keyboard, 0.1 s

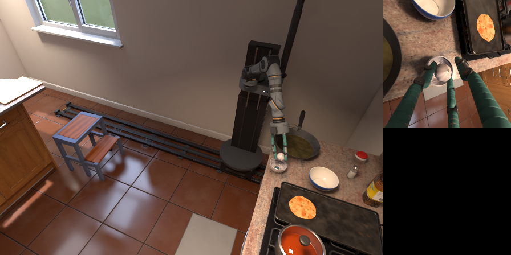R 515 1021 923, 13 81 -57, 20 -58 -79, 53. Base. Camera 1131, 0 66 75, 100 0 0

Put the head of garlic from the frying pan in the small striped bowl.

> a1 f1 s1 x15
